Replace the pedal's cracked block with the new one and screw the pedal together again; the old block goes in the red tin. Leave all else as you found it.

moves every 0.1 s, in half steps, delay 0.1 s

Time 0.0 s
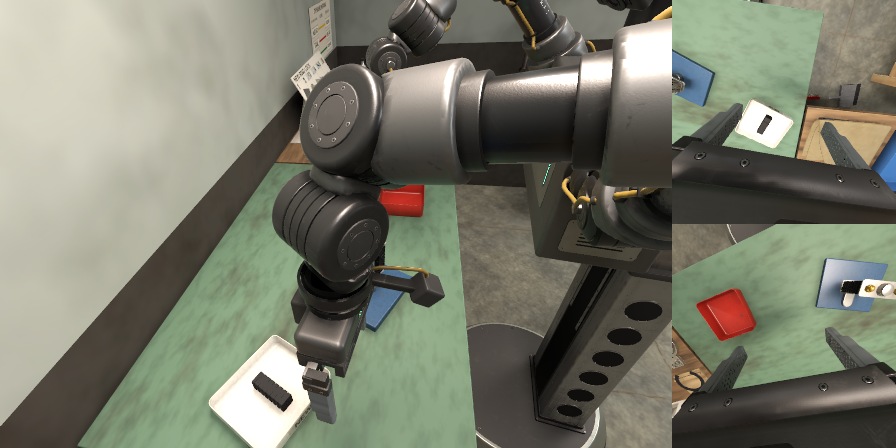C538 R523602433500600500468500405110e575504467 L497602306500600500467500405110e554516283

hold
R500496500 L500494500
R500484500e500484500 L500484500e500484500
R500468500e500468500 L500468500e500468500
R502454500e502456500 L502454500e500456500
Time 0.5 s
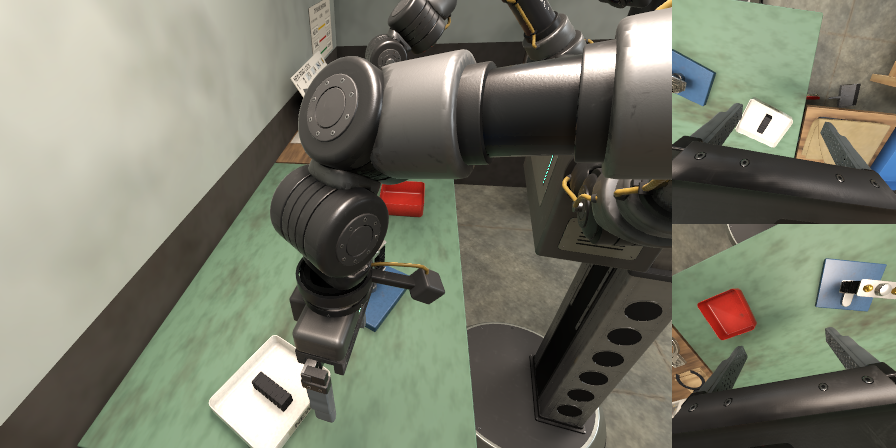C538 R523600433500600500468500405110e576504467 L497599306500600500467500405110e555515284

R502444500e506452501 L502444500e504450503
R502446500e504452501 L500446502e502452502
R500454502e500456500 L500454502e500456500
R500458502e500456500 L500458500e500458500
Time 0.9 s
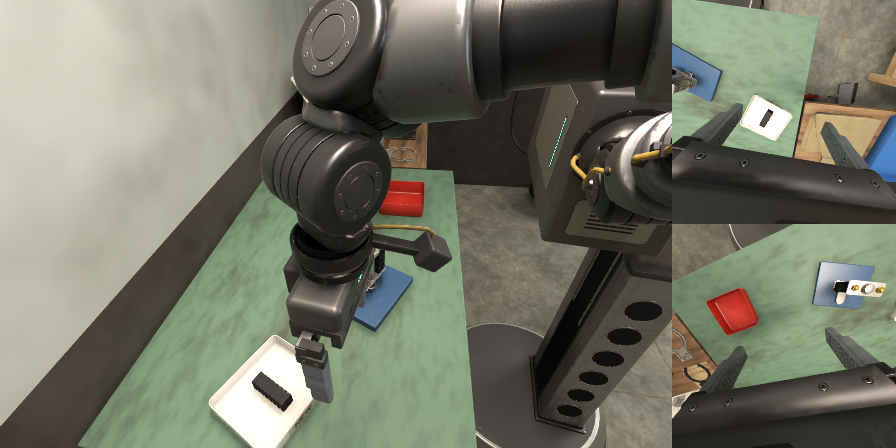C538 R523589433500600500468500405110e576494467 L497589306500600500467500405110e555505284

R500458500e500456500 L500458500e500456500
R500458500e500456500 L500458500e500456500
R502458500e498458500 L502458500e500456500
R500458500e500456500 L502456500e500456500
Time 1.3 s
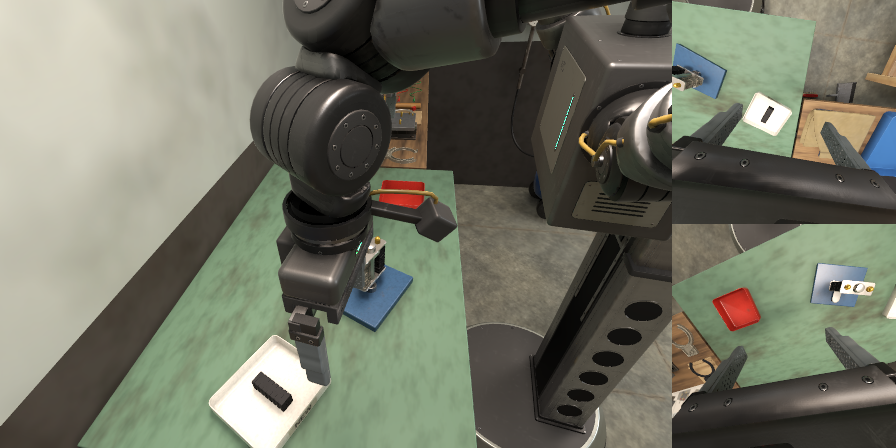C538 R523581433500600500468500405110e576485467 L497580306500600500467500405110e555497284

R500464500e496458501 L500462500e498460498
R500476502e494468501 L500476500e495472495
hold
R500500500
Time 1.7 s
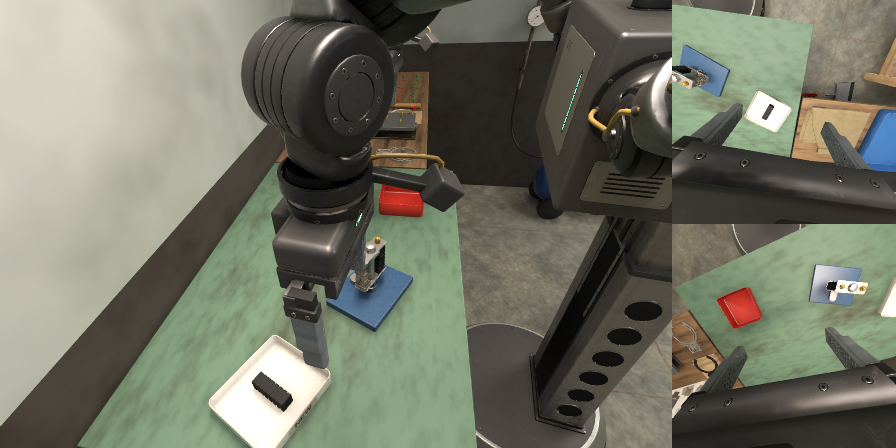C538 R523574434500600500468500405110e576477467 L497574306500600500467500405110e554489284

hold
hold
hold
R502506502500536502460
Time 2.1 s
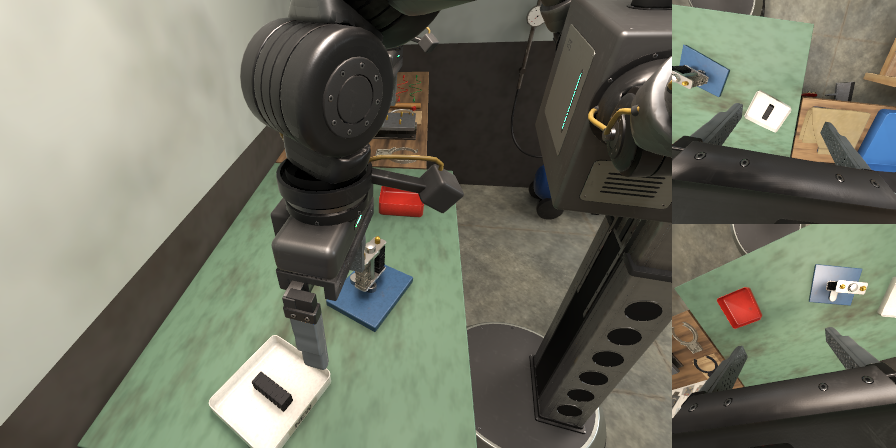C538 R523575433500600500468500405110e575477467 L497574306500600500467500405110e554489283

R499514504500572502460
R499520508502598502460
R499520508502608502460
R503522509502610500460
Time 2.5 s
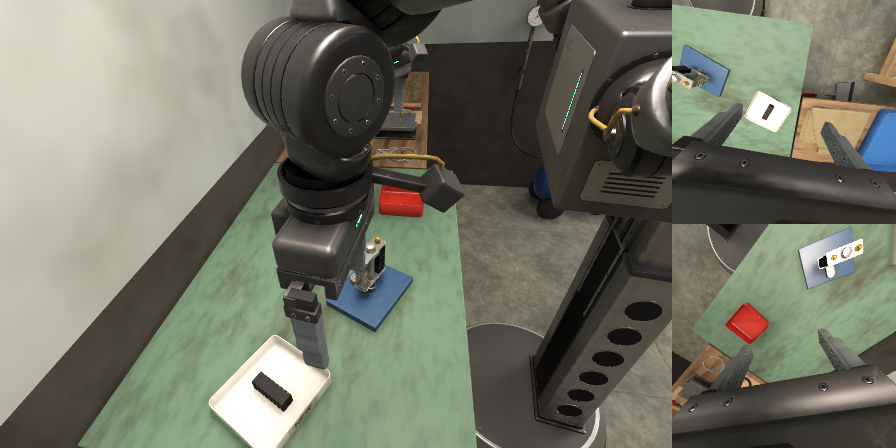C538 R523578434499600501425500434084e573479470 L497574306500600500467500405110e554489283

R503522509502614500468
R501522508504612501500
R501522508504612501500e478524510
R503522509504612499500
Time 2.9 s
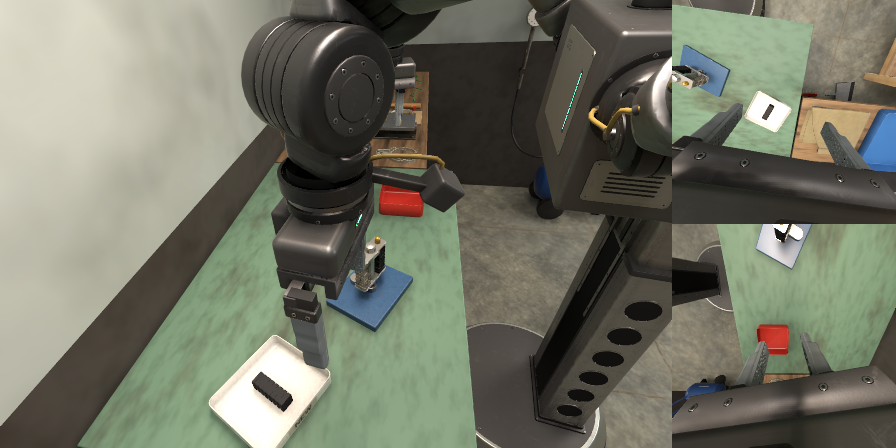C538 R523582436500600503400500506045e567485474 L497574306500600500467500405110e554489283

R503522507502614498500
R503522507502614498500
R503522507502612498500
R503522507503612496500
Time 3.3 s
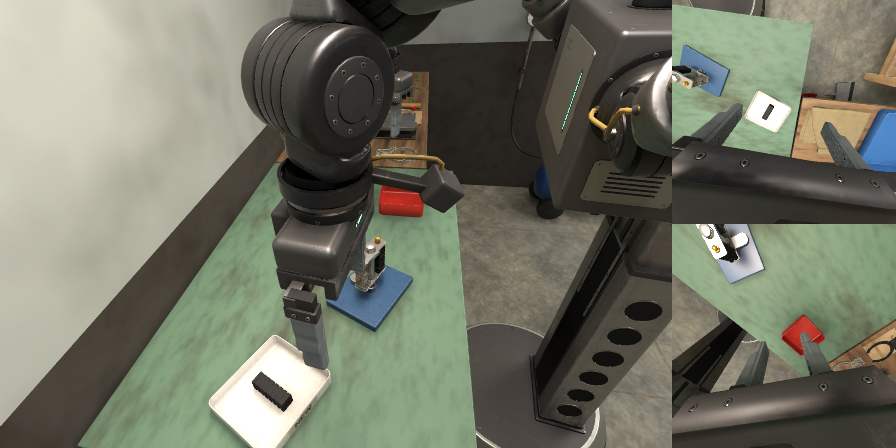C538 R523587437504600503435500576045e562491478 L497574306500600500467500405110e554489283

R503522507503612496500e479538527
R503522507501610494500e483536529
R503522505499610492500
R503522505496608487500
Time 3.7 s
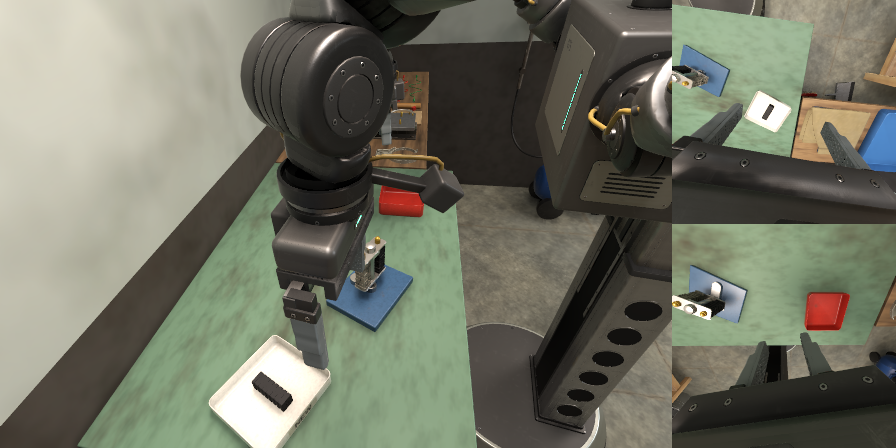C538 R524591438509600499507500600045e558499483 L497574306500600500467500405110e554489283

R504524503493608484500
R502524502489606484500
R502524500485602483500
R500522500477598484500e508570593
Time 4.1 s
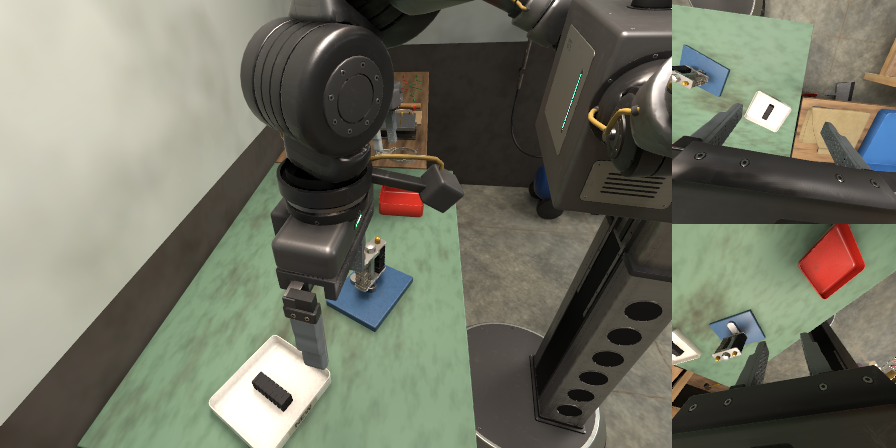C538 R524596439514598484573501568045e555510495 L497574306500600500467500405110e554489283

R498522498468598484500
R496520497459592489500
R492520499454590494500
R490520500451588503500
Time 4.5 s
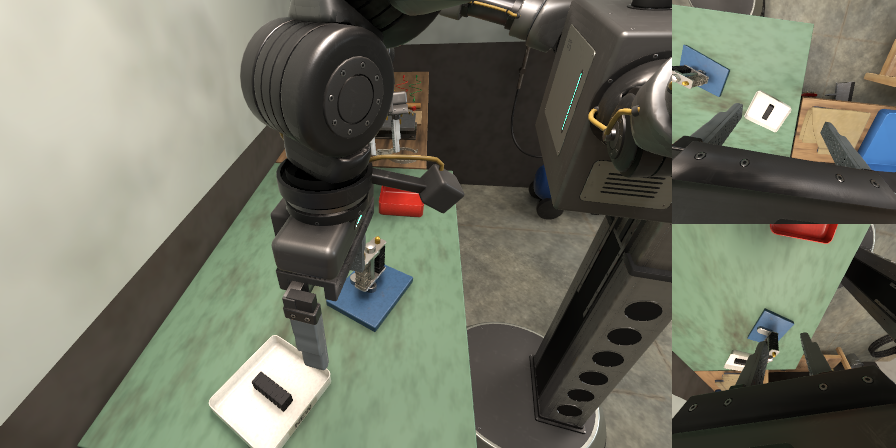C538 R524601438502589455600501507045e558527516 L497574306500600500467500405110e554489283

R488518500450586509500e571608602
R487516502454578516500e567598579 Le500500500
R487512504462568518500e555584555
R493506503478542512500
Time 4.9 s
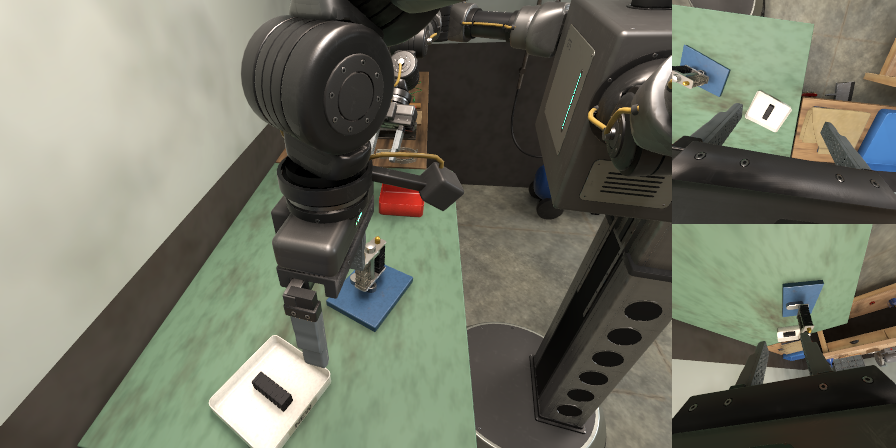C538 R521604439465570438587501451045e571548536 L497574306500600500467500405110e554489283

hold
R498498498498502502500 L498500500
hold
R500500500
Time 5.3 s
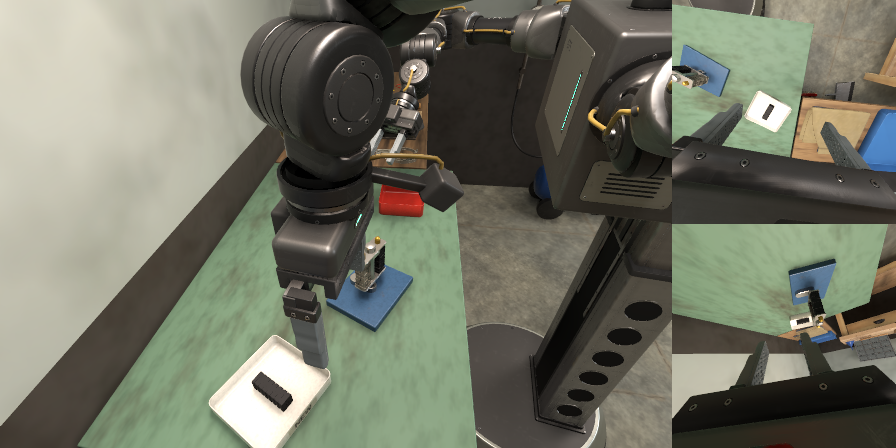C538 R520605439454564439580500440045e575555539 L497574306500600500467500405110e554489283

hold
L503500496500502500500
L506504491502504500500
L509508483504508501500
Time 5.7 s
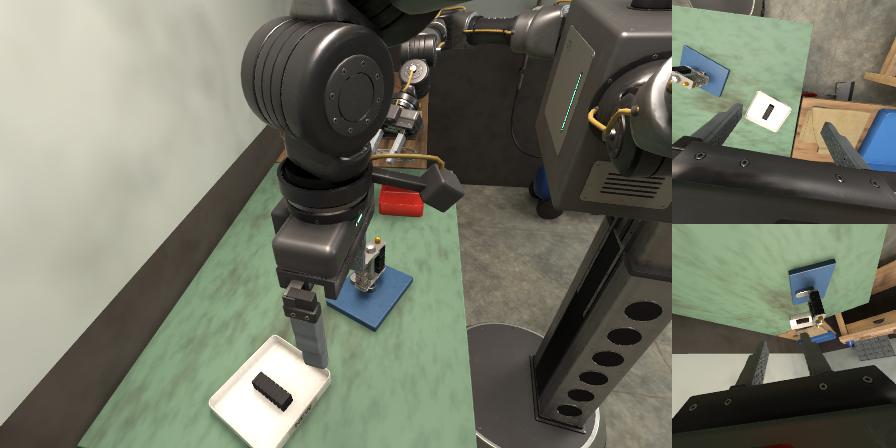C538 R520605439454564439580500440045e575555540 L497574305500600500467500406110e554489283

L512510476504510501500
L515514470506514503500
L518520469508518503500
L522526469508522503500
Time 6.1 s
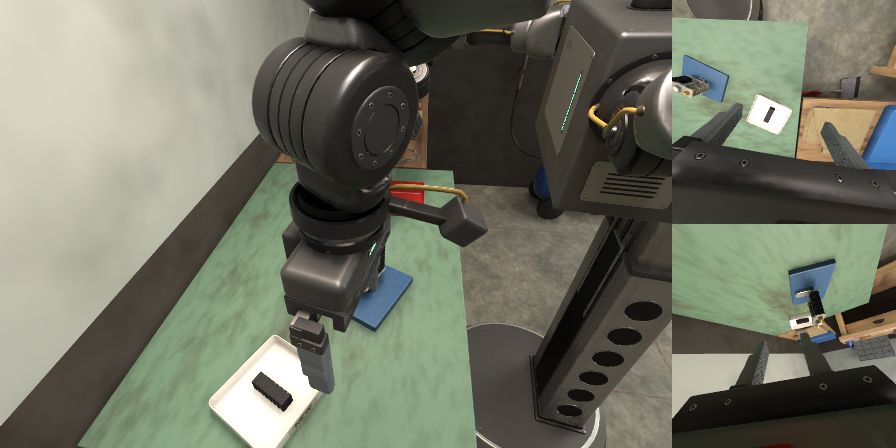C538 R520605439454564438580500440045e575555540 L500577300499600504459503409110e558492278

L526532468510526502500
L528540470511530504500
L529548475513536504500
L529556483513540504500
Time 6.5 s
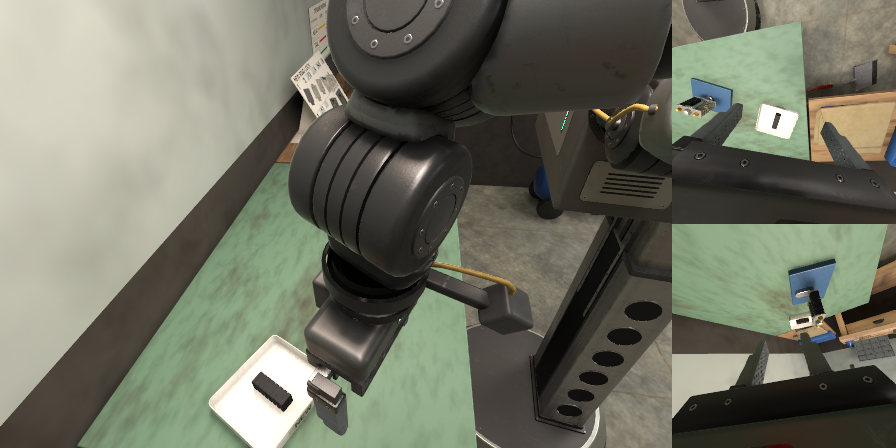C538 R520605439454564438580500440045e575555540 L505584294498599512442509419110e564500269

L530564493515546507500e522568455
L527570507517552509500e518582454
L525574521518558511500e511588459
L522578534520562512500e502588468
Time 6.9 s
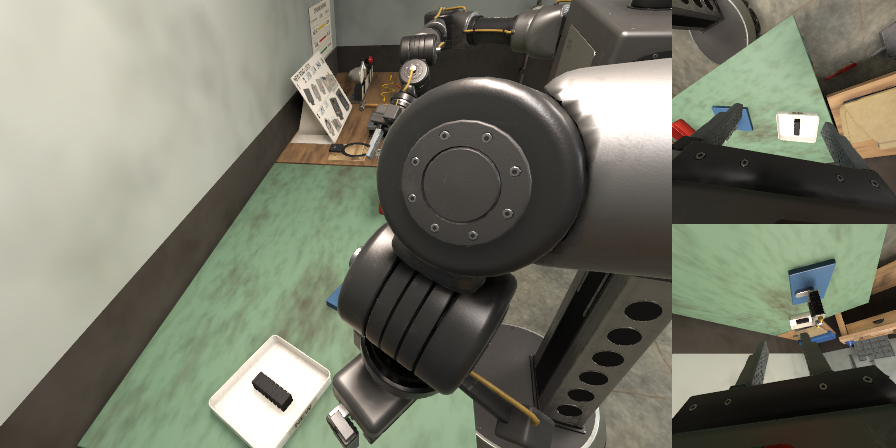C538 R520605439454564438580500440045e575555540 L510597294499597524418513445110e570513260

L520576550520568514500e493594472
L515576566519574518500e481596480
L510570579520578522500e471592491
L508564591520582524500e457588502
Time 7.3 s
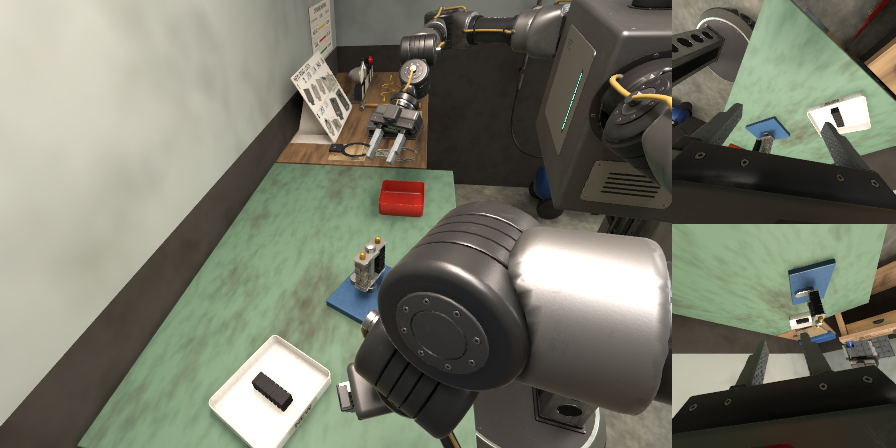C538 R520605439454564439580500440045e575555540 L514613305503593537401507492110e568532255

L505556598519586528500e447580511
L502548602519590532500
L502538604518594534500e434564527
L502528604516596537500e425552535
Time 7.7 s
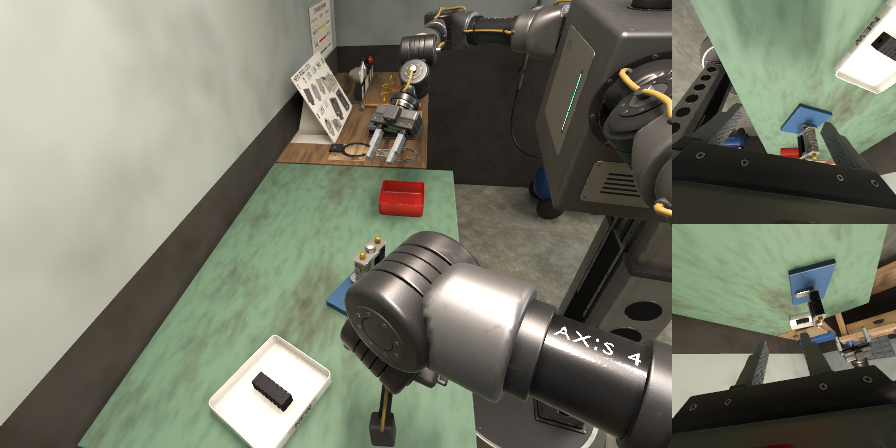C538 R520605439454564439580500440045e575555540 L515624325511588546415485551110e558549257

L501518600513596539500e421532543
L502514592511596539500e420516549
L500506581509596538500e421500553
L500500571507596538500e421486557
